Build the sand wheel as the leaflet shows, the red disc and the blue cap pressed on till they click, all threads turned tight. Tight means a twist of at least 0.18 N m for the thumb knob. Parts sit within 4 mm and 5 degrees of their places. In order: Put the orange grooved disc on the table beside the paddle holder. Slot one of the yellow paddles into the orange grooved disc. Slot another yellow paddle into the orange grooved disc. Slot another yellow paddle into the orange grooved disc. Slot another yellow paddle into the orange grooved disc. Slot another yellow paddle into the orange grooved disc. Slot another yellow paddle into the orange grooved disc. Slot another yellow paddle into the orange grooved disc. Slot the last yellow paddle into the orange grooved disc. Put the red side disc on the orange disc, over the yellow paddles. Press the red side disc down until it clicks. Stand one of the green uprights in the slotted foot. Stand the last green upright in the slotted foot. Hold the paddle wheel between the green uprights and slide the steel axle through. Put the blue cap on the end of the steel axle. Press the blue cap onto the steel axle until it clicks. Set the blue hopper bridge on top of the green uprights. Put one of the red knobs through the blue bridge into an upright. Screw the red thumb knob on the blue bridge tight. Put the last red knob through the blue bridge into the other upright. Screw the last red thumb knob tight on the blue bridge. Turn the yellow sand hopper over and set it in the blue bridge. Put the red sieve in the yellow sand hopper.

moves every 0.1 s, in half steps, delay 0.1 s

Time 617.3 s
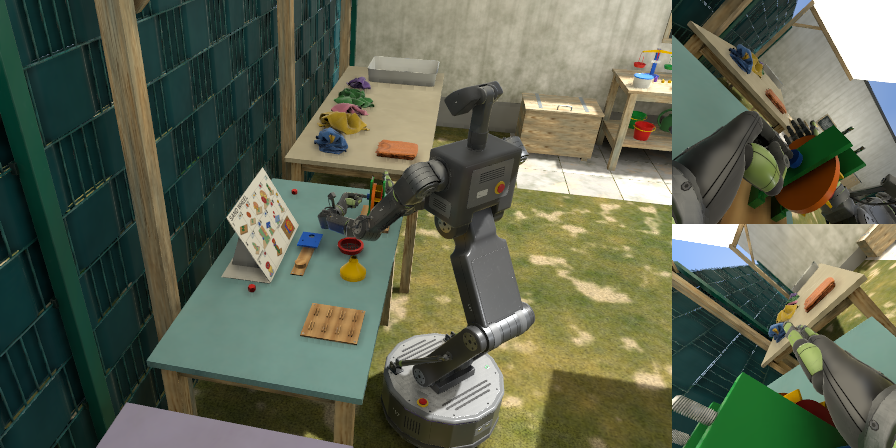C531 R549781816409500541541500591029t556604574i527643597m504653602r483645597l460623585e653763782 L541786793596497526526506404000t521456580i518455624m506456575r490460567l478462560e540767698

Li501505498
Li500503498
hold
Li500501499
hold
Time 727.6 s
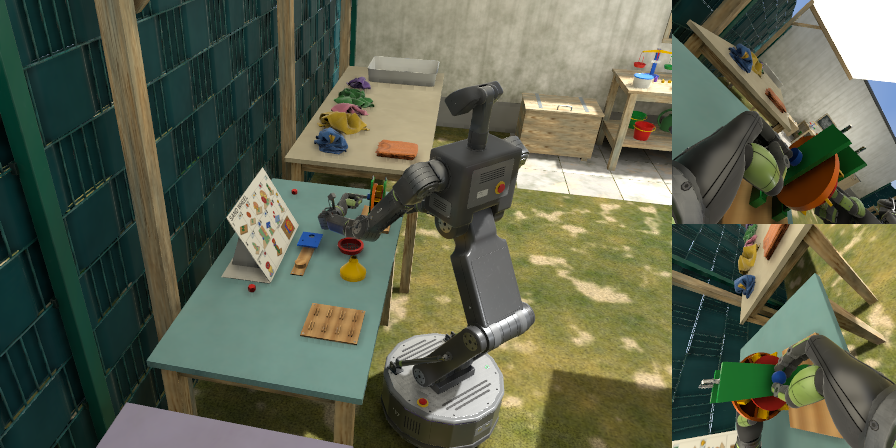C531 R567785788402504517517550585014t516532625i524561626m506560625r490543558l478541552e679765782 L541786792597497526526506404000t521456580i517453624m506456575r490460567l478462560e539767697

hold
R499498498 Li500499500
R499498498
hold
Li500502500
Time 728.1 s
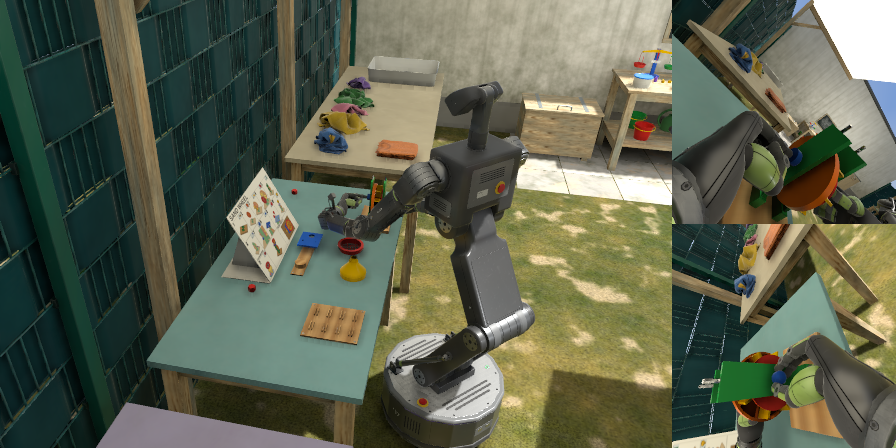C531 R566785788402504517517550585014t516532625i524561626m506560625r490543558l478541552e678765782 L541786792597497526526506404000t521456580i517452624m506456575r490460567l478462560e539767697

Rt501509498
hold
hold
hold
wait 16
Rt500509497
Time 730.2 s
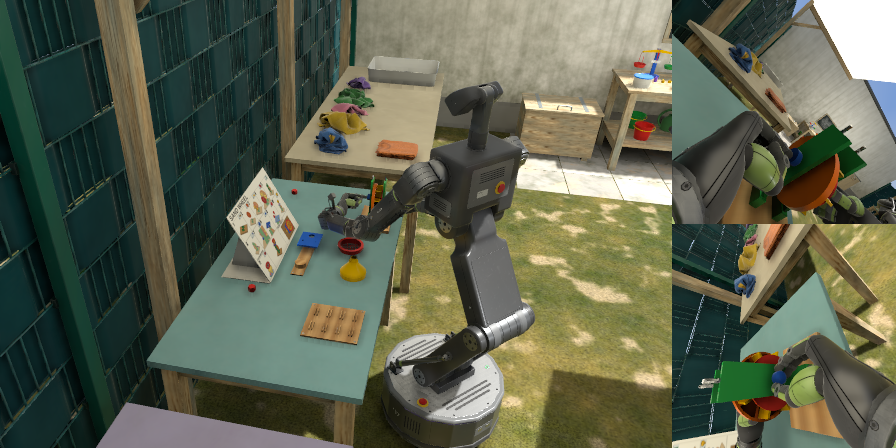C531 R566785788402504517517550585014t516532625i524561626m506560625r490543558l478541552e678765782 L541786792597497526526506404000t521456580i517453624m506456575r490460567l478462560e539767697

hold
hold
hold
Li500499500
hold
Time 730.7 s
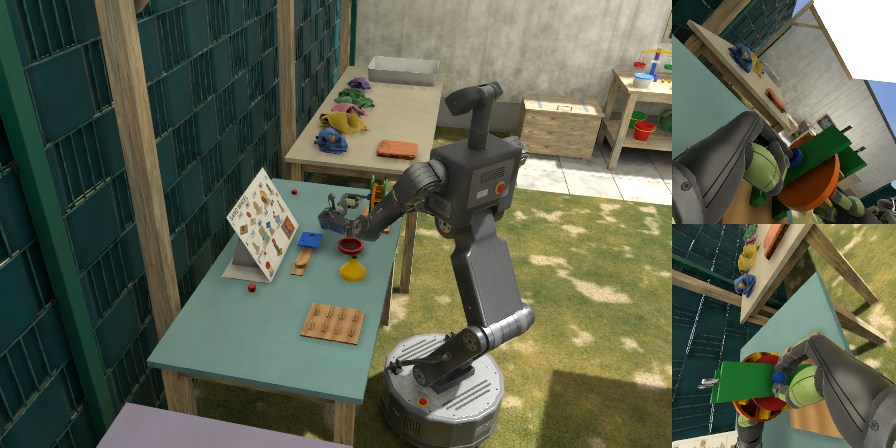C531 R566785788402504517517550585014t514532624i524561626m506561625r490543558l478541552e678765782 L541786792597497526526506404000t521456580i517453624m506456575r490460567l478462560e539767697

hold
hold
hold
Rt502508498
hold
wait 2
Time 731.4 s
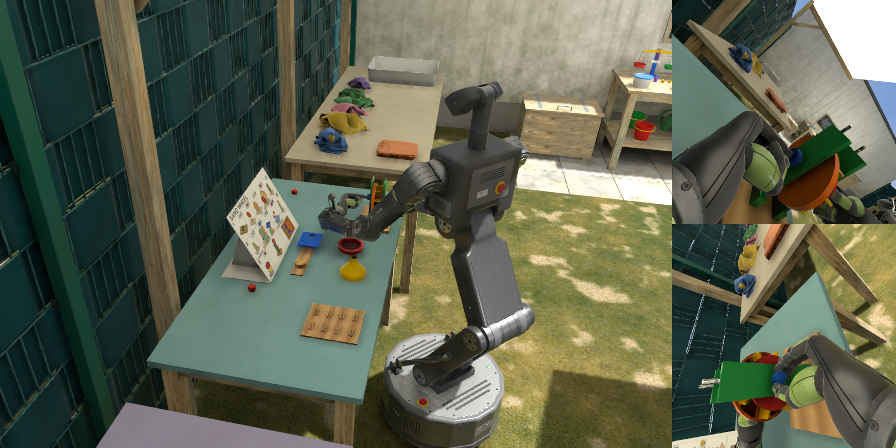C531 R566785788402504517517550585014t515532624i524561626m506561625r490543558l478541552e678765782 L541786792597497526526506404000t521456580i517452624m506456575r490460567l478462560e539767697

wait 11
Rt503509498i499493498
hold
hold
hold
hold
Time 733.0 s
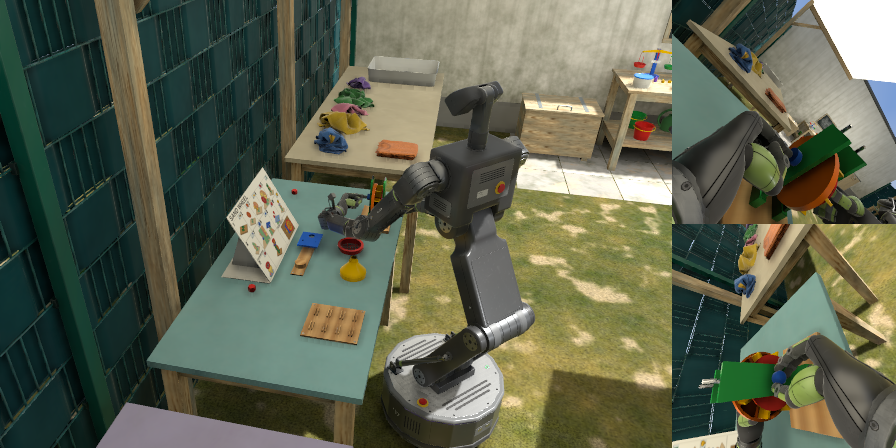C531 R566785788402504517517550585014t516532624i524561626m506560625r490543558l478541552e678765782 L541786792597497526526506404000t521456580i517452624m506456575r490460567l478462560e539767697

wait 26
Rt501508498i498493498
hold
hold
Rt502513496i498491497m500495498
Rt504529488i497483493m500487494r500499501l501499501
Rt507545475i495474488m499479489
Rt508549468i495471485m498477486r500500499l501500500
Rt507546471i494472486m498478487r500501498l500501498
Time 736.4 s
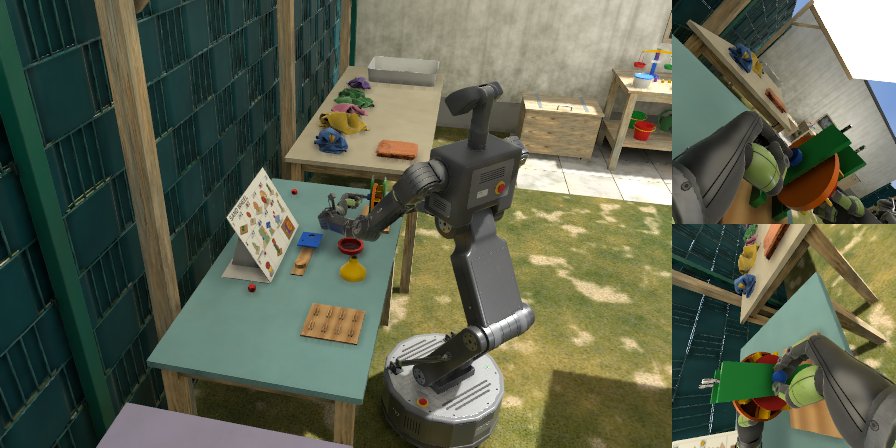C531 R566785788402504517517550585009t515534624i526560626m506558625r490542558l478541553e678765782 L541786792597497526526506404000t521456580i517452624m506456575r490460567l478462560e539767697

Rt506539479i494475489m500483491
Rt505535482i495476489m499485492r500501498
R502498499
Rm497486493
hold
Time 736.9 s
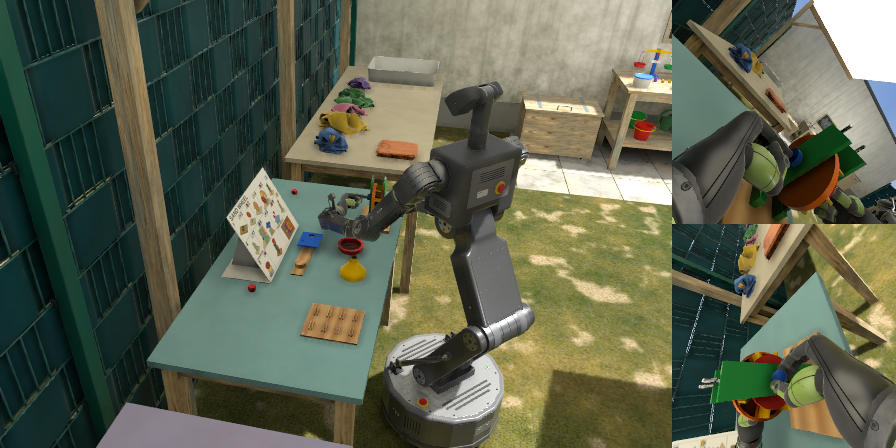C531 R566785788402504517517550585010t521534624i518563626m505555624r490543556l478542551e678765782 L541786792597497526526506404000t521456580i517452624m506456575r490460567l478462560e539767697

Rt497535482i502473488m501490494
Rt493534482i502472488
Rt491534483m500491495
hold
Rt498534483i494475489m499486493 Li499496502
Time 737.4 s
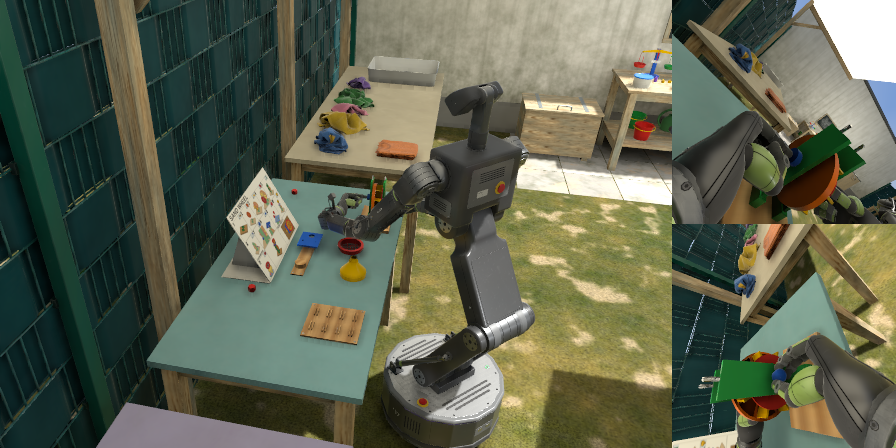C531 R566785788402504517517550585009t515536623i526561626m506559625r490543556l478542551e678765782 L541786792597497526526506404000t521456580i517452624m506456575r490460567l478462560e539767697

Rt505535482i494477490m500482490 Li500500501
Rt511538479i492480490m500477486
Rt517528485i489480490m499477486
Rt518525487
Rt515518491i497491496m499486493
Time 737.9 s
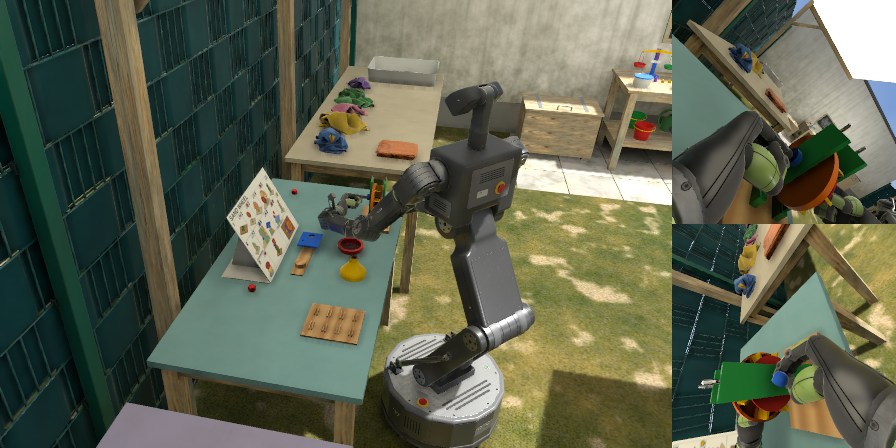C531 R566784788402504517517550585000t504552616i521542619m507554623r490543556l478542551e678765782 L541786792597497526526506404000t521456580i518453624m506456575r490460567l478462560e539767697

Rt513514494i501502503m498487495
Rt511507499i502508506m499490496l500501499
Rt510490508i503512508m501496500r500497510l501497509
Rm501494499
Rt508491505i502509504m499495498
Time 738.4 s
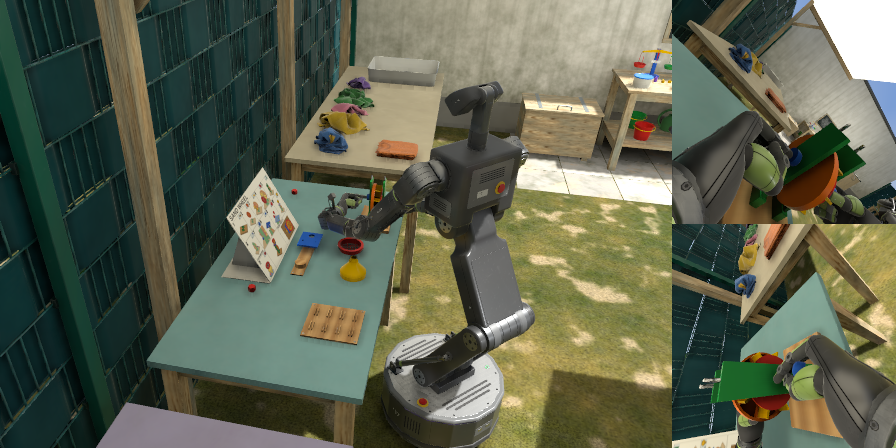C531 R566784788402504517516550585000t509551620i521543622m507558627r490541561l479540555e678765782 L541786792597497526526506404000t521456580i518453624m506456575r490460567l478462560e539767697

Rt507517492i499496498m498483491r500501501l500501500 Li499498501
Rt510534478i496487493m497475485r500500497l501500497
Rt512541469i495483490m496471481r500500497l501500497
Rt511538471r500500497l501501497
Rt510531479i497491494m497473484r500500497l501501497 Li499500500
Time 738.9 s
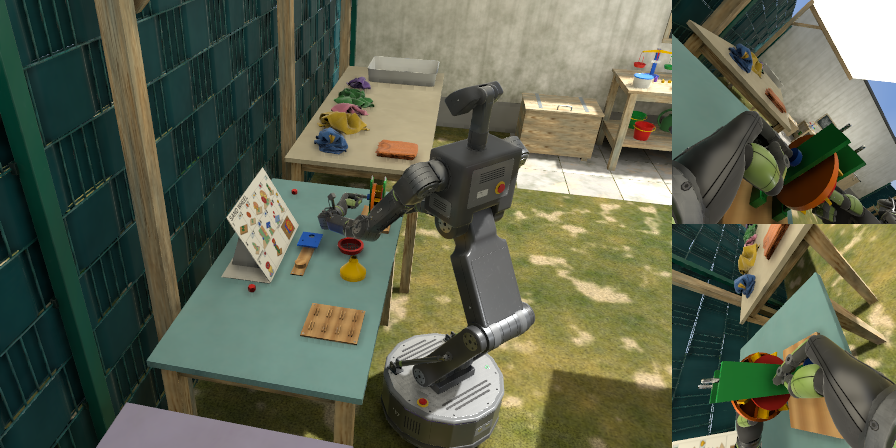C531 R566785788402504517517550585000t511553619i521539620m507557627r490540563l479539557e678765782 L541786792597497526526506404000t521456580i517452625m506456575r490460567l478462560e539767697

Rt510528481i498492495m497474484 Li500501500
Rt511532476i497490493m497472482r500501497l500500498
Rt512536472i496487492m497470480r500501497l500500498
Rl500500498
Rr500501498l500501498
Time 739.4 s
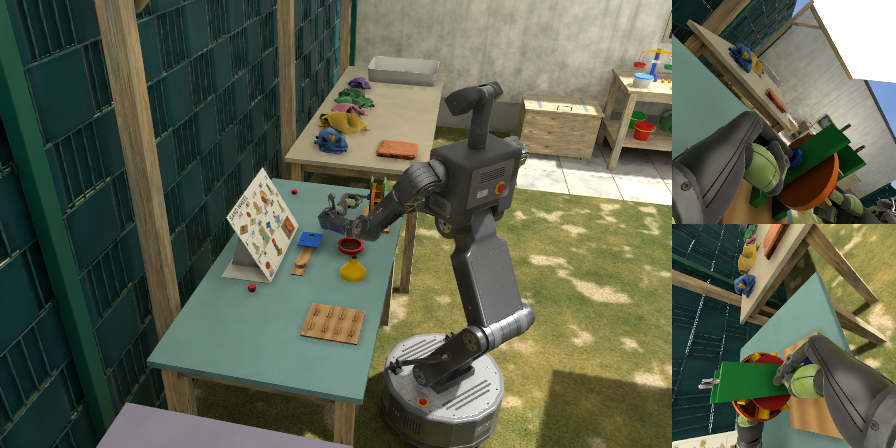C531 R566785788402504517517550585000t511554619i520539620m507557627r490541558l479540553e678765782 L541786792597497526526506404000t521456580i517452625m506456575r490460567l478462560e539767697

Rt511533475i497489493m497471482r500501498l500501498
Rt510527481i498493495m497475486r500501497l500501498
Rt509520487i500497497m498479489l500501498
Rt507513492i501500499m497483492r499501498l500501498
Rt506505497i503503500m497488495r499501498l500501498
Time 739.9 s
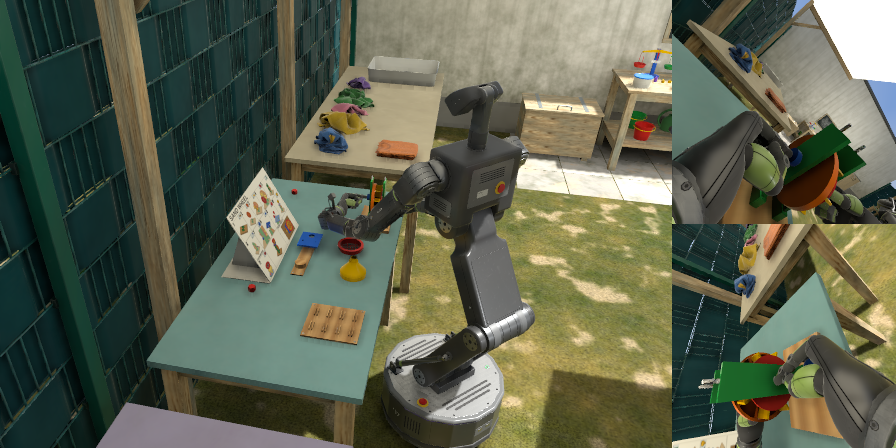C531 R566785788402504517517550585000t509553619i519540620m507557627r490542555l478541550e678765782 L541786792597497526526506404000t521456580i517452625m506456575r490460567l478462560e539767697

Rt507498500i505507502m501493497r500501498l500501498
Rt505501499i503504502m505492496r500502500l500501500
Rt504512494i500498500m502487493r500501502l500500502
Rt503511495
hold
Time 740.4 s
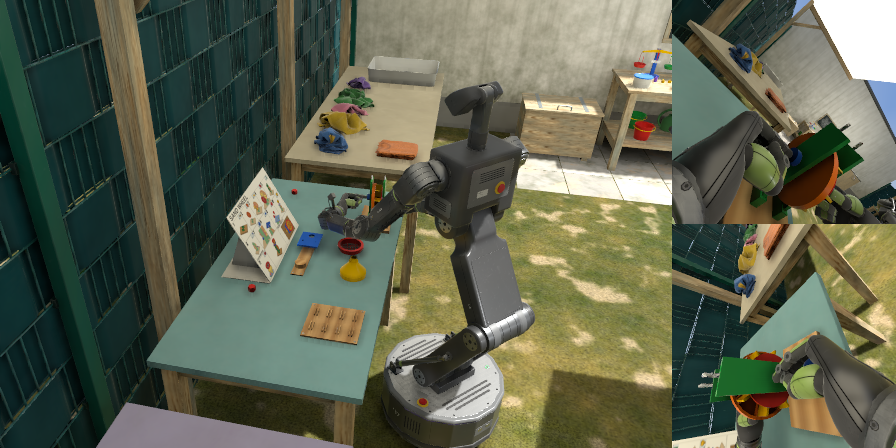C531 R566785788402504517517550585000t515556618i523542621m504554626r490544555l478543549e678765782 L541786792597497526526506404000t521456580i517452625m506456575r490460567l478462560e539767697

Ri498498500
hold
hold
Rt503512494i497495498m501487492
Rt503510496i498496498m501488493
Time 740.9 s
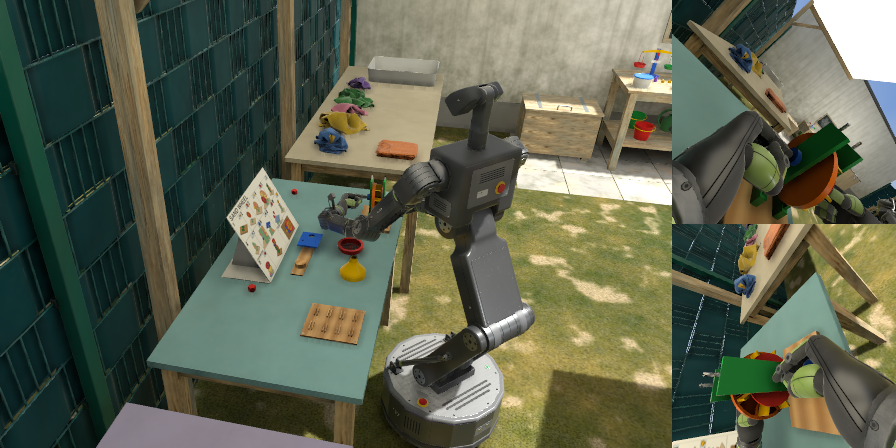C531 R566785788402504517517550585000t515556618i523544622m504552626r490544555l478542550e678765782 L541786792597497526526506404000t521456580i517452625m506456575r490460567l478462560e539767697

Ri498495498
hold
Rt502511494
Rt503516491i497491496m499485491
Rt502513493i497492496m499486492
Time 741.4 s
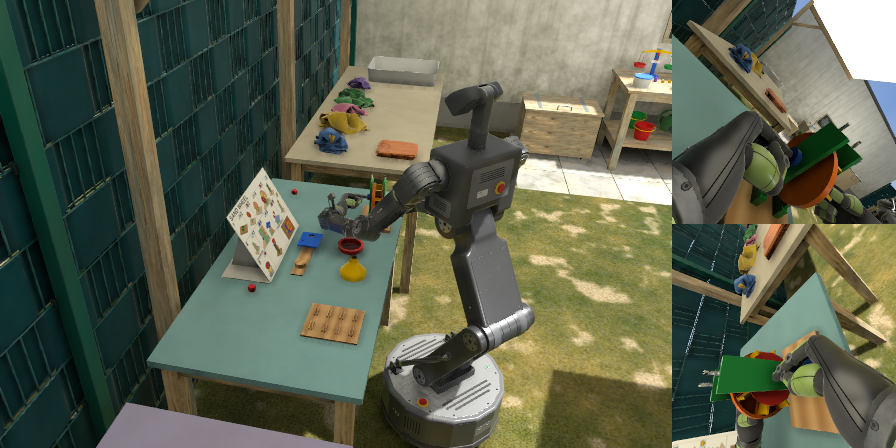C531 R566785788402504517517550585000t516556619i523545623m506552626r490544555l478542550e678765782 L541786792597497526526506404000t521456580i517452625m506456575r490460567l478462560e539767697

Rt502510495i497494497m499488493
Ri496495497
Ri497494497
hold
hold
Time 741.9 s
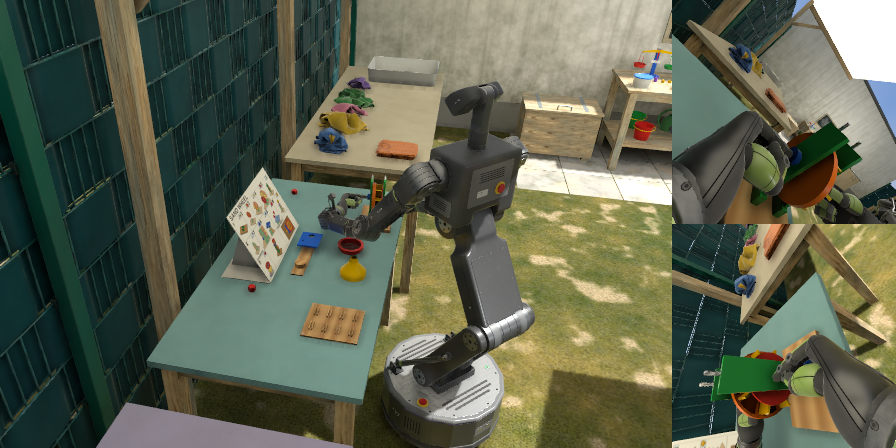C531 R566785788402504517517550585000t514557619i522545623m503551625r490544555l478542550e678765782 L541786792597497526526506404000t521456580i517452625m506456575r490460567l478462560e539767697

hold
Rt504512493i498492496m502489493
Rt505517490i497490495m502486492
Rt506521486i496488494m502486491
Rt506522484i495487493m501490493
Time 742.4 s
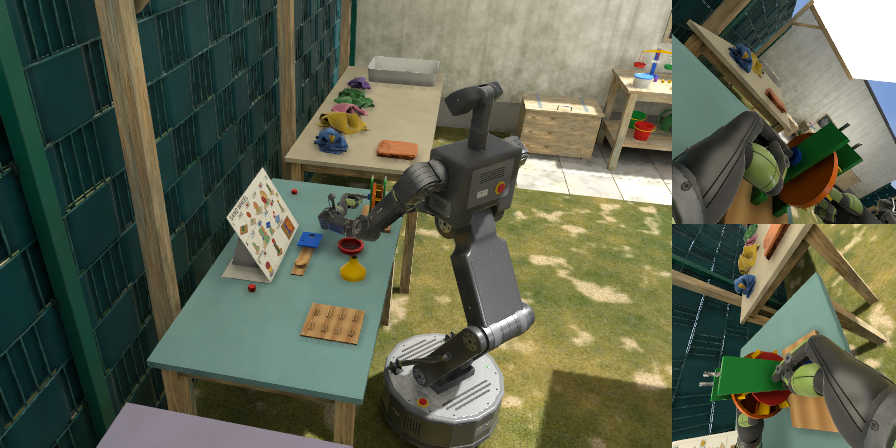C531 R566785788402504517517550585000t515560618i523544623m505542620r490544555l478542550e678765782 L541786792597497526526506404000t521456580i517452625m506456575r490460567l478462560e539767697

Rt504517489i496489494m500494497
Rt503510494i497492496m500498500r500500499
Rt503508495m500499500
Rt504513492i497489495m500497499r499500500
Rt506518488i497486493m500495497
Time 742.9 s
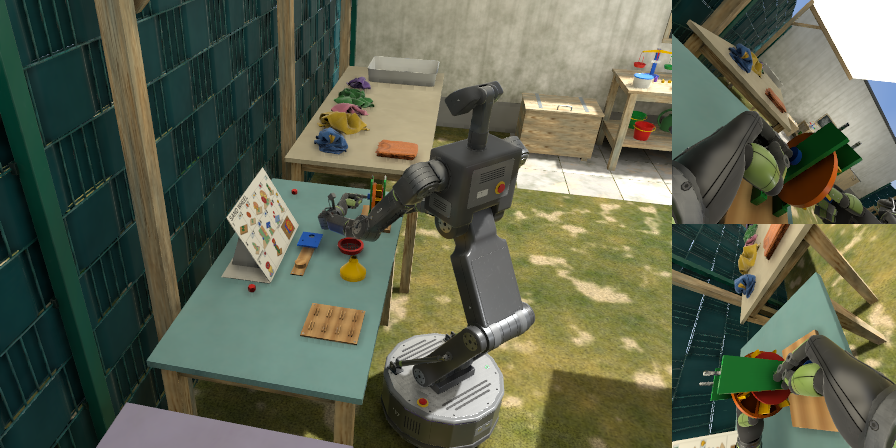C531 R566785788402504517517550585000t514559618i521546623m505540619r490543555l478542550e678765782 L541786792597497526526506404000t521456580i517452625m506456575r490460567l478462560e539767697

Rt506522484i496484491m499493495r500500501
Rt506524482i494484491m499491494
Rt507527478i494482488m499490492
Rt505521484i496486490m498493494r500501498l500500499
Rt503514492i498490493m498497497l500501498
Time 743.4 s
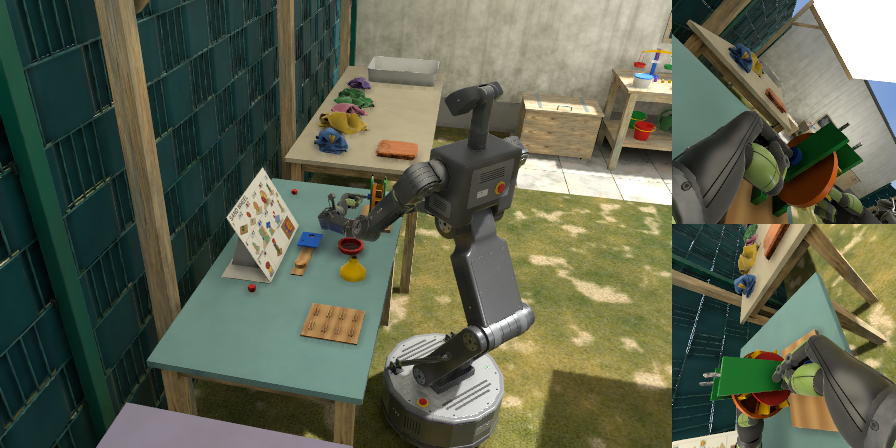C531 R566785788402504517517550585000t515562616i522543622m505540618r490543556l478542550e678765782 L541786792597497526526506404000t521456580i517452625m506456575r490460567l478462560e539767697

Rt501509496i499494495m499501499
Rt499501502i501496497m498505502r500501498l500501498
Rt498492506i502500498m498509504l500501499
Rt498483507i502506501m499511505
Rt499482506i502506502r500500501l501499502
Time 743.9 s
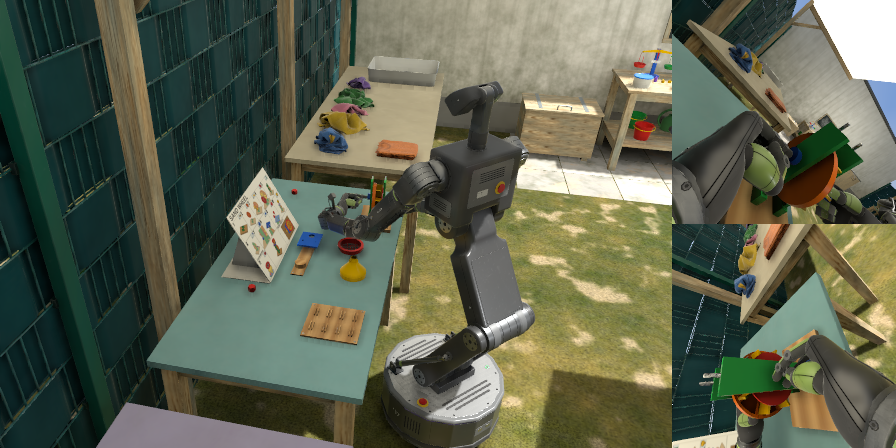C531 R566785788402504517517550585000t514561619i524545620m503545619r490544553l477544548e678765782 L541786792597497526526506404000t521456580i517452625m506456575r490460567l478462560e539767697

Rt499485504r500499504l502497504
Rt499501500i499497499m500499500r500498505l502497505
Rt500508496i498493498m500495499
Rt501508496r499500500l500500501
Rt502512492i497493498m501493497l500501499
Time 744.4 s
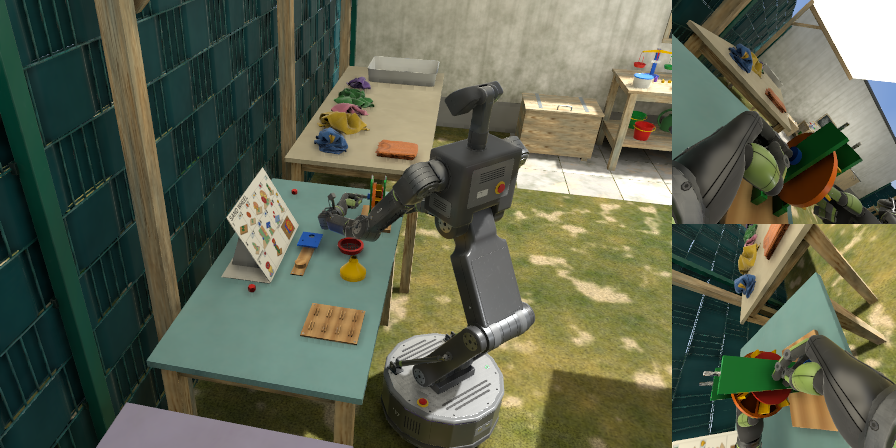C531 R566785788402504517517550585000t514560619i524545621m503545620r490542558l479541553e678765782 L541786792597497526526506404000t521456580i517452625m506456575r490460567l478462560e539767697

Rt504514489i496492496m500493496r500501498
Rt504517487i495490496m500492495
Rt503520484i495486493m498490494
Rt505523480i495481489m499491494
Rt505522482i496481489m498492495r500501498l500501499
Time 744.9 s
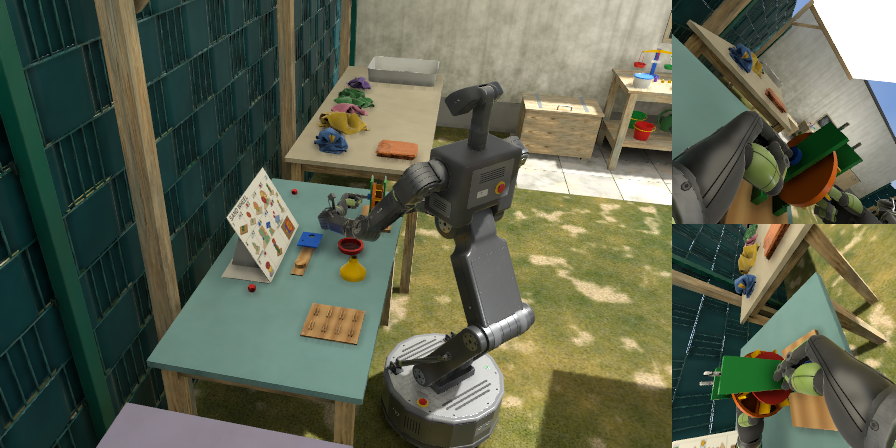C531 R566785788402504517517550585000t515564616i522546622m505539617r490543557l478542551e678765782 L541786792597497526526506404000t521456580i517452625m506456575r490460567l478462560e539767697

Rt503516488i497486491m498496497l500501498
Rt502509495i499491494m498500499r499501498
Rt500502500i501494495m498504501r499501498l500501498
Rt499495505i503497497m498509503r499501498
Rt498486508i504501499m498512505r500501498l500501498
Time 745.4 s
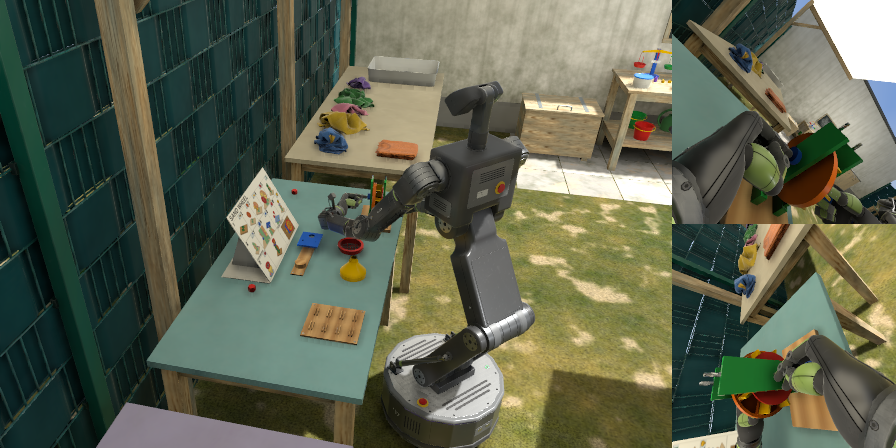C531 R566785788402504517517550585000t515566615i523544620m505540616r490544554l478543549e678765782 L541786792597497526526506404000t521456580i517452624m506456575r490460567l478462560e539767697

Rt498480508i503507502m499511505r500501499l500500501
Rr500499502l501498503
Rr500498504l501498504
Rt499503499i499496499m499497500r500498505l501498504
Rt500509495i497493498m499495498r500499502l501499502
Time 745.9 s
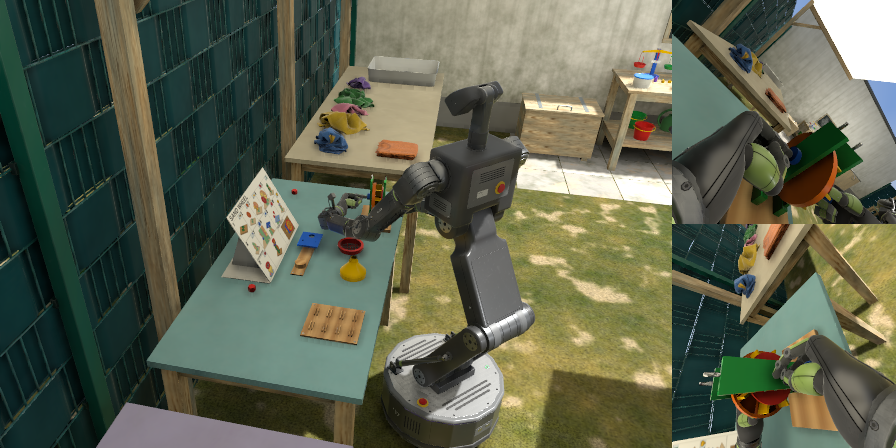C531 R566785788402504517517550585000t515558620i525548620m504548620r490542556l478542551e678765782 L541786792597497526526506404000t521456580i517452625m506456575r490460567l478462560e539767697

Rt501511493i497492498m500494498r500501500l501500500
Rt503514490i496492498m501493497r500501498
Rt504513491i496492497m500493497l500501499
Rt504514489i496491496m500492496
Rt502517486i494486493m498491495
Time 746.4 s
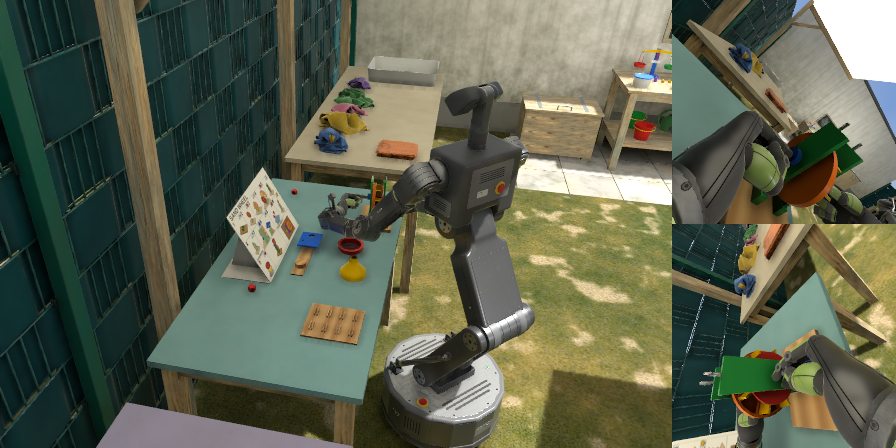C531 R566784788402504517516550585000t518565615i523546622m505541618r490543557l478542552e678765782 L541786792597497526526506404000t521456580i517452624m506456575r490460567l478462560e539767697

Rt504519484i495482490
Rt504518486i497483490m498494496r500501498l500501498
Rt502511492i498488492m498497497
Rt500505498i498491494m499500499r500501498
Rt499498503i502495496m498505502r500501498l500501498
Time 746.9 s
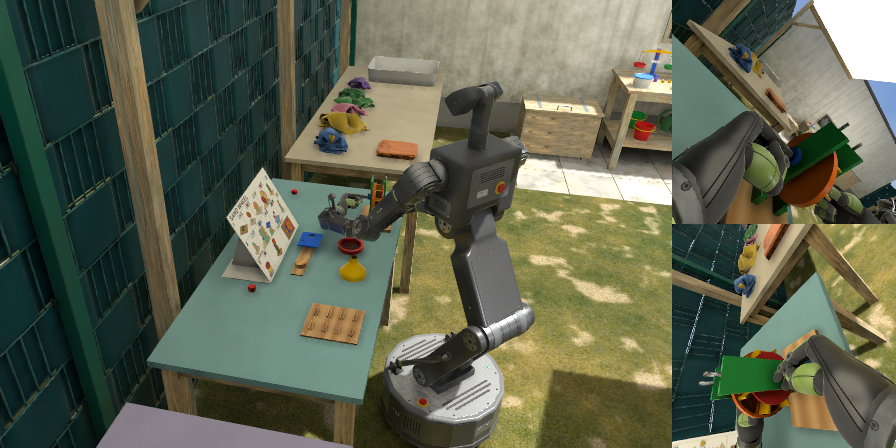C531 R566785788402504517517550585000t515566614i521544621m505539616r490544555l478543550e678765782 L541786792597497526526506404000t521456580i517452624m506456575r490460567l478462560e539767697

Rt498490507i504500498m498509504
Rt496481509i504503500m498512506r499501498
Rt497480508i503506501m498510505r499500501l501499501
Rr500499503l501498504
Rt498490504i501502501m500504502r500498505l501498505
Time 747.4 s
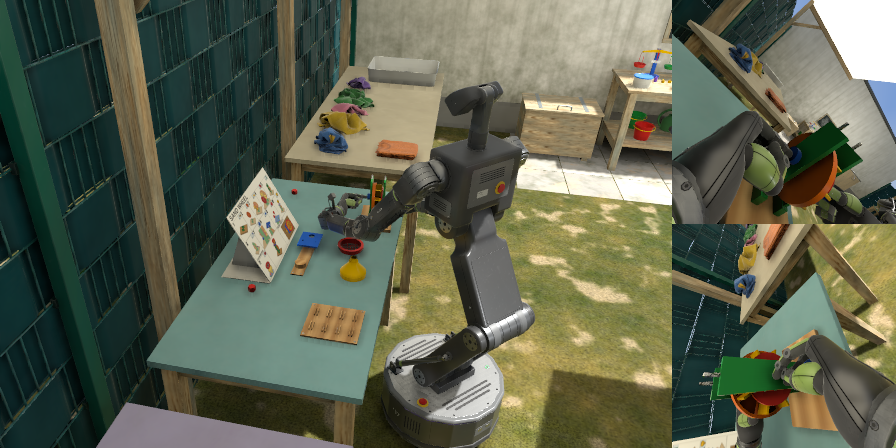C531 R566785788402504517517550585000t515557620i525547620m503548620r490544554l478543549e678765782 L541786792597497526526506404000t521456580i517452624m506456575r490460567l478462560e539767697

Rt500507497i498494500m500496499r500498504l501498504
Rt501511494i497492499m500494498r500500502l500499501
Rt501505496i497494499m501496499r500500501l501499501
Rt500487503i500506502m501507502r500500502l501499503
Rt500472507i501517503m501517505r500497504
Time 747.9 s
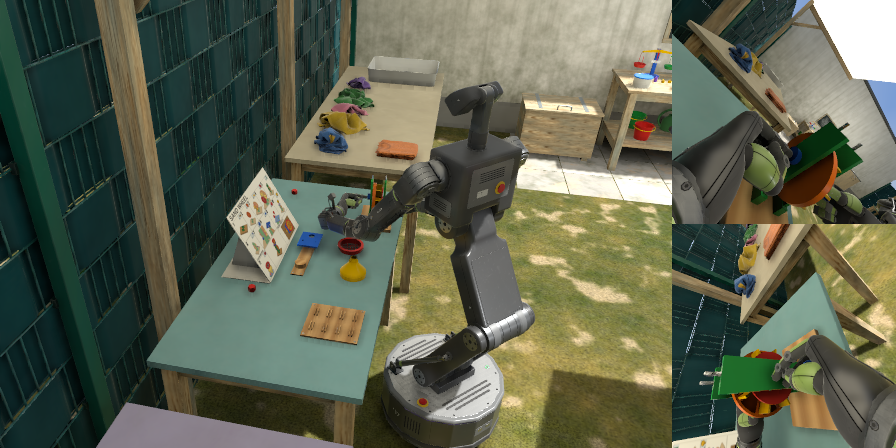C531 R566785788402504517517550585000t514560618i524545621m504544620r490542559l478540553e678765782 L541786792597497526526506404000t521456580i517452624m506456575r490460567l478462560e539767697

Rt499470507i501519503m501520505r500497504l500499503
Ri501516503r500498504
Rt498471507r500500502l500500502
Rr500500502
Rt497471508i503514505r500501501l501500502
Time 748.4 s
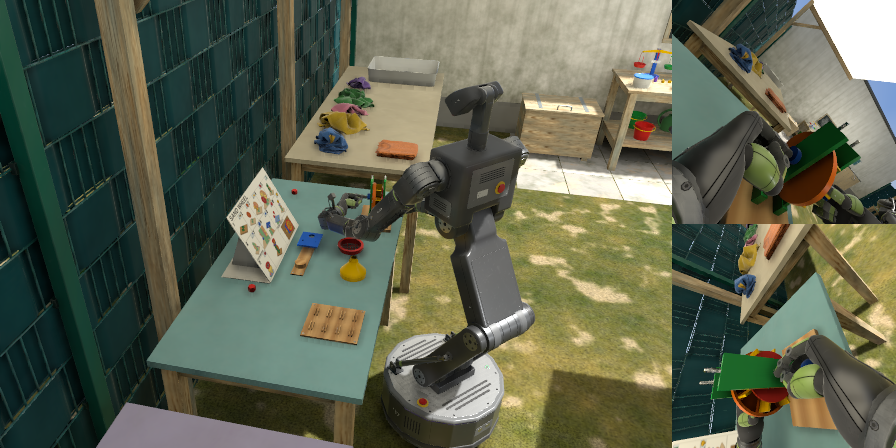C531 R566785788402504517517550585000t516557616i524551621m505549618r490539564l478539557e678765782 L541786792597497526526506404000t521456580i517452625m506456575r490460567l478462560e539767697

Rt497471508r500501501
Rt496471508i504515506r500501501
Rt496471508l500500501
Rt495471508m500517508
Rt496475506i503514504
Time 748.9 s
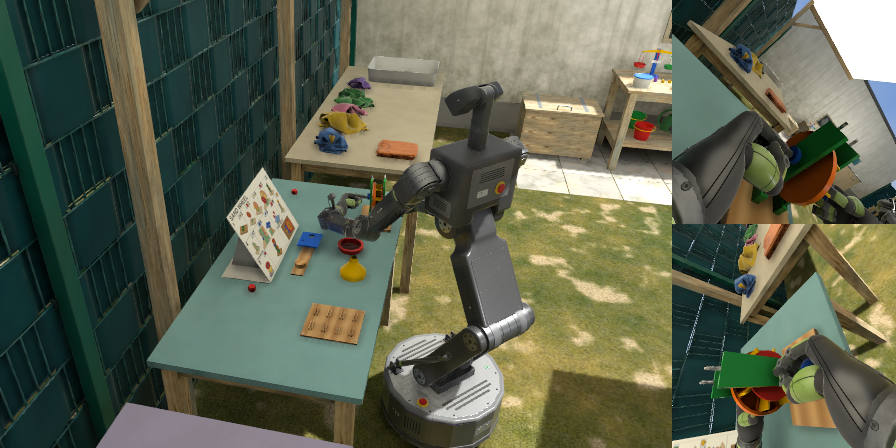C531 R566784787401504517516550585000t514542620i525554624m505558623r490540566l479539559e678765782 L541786792597497526526506404000t521456580i517452625m506456575r490460567l478462560e539767697

Ri502514503
Rt501498500i501514503m501500500
Rt502500501i501515503 L504498501
Rt502501501i500516503
Ri500517503
Ri499518502
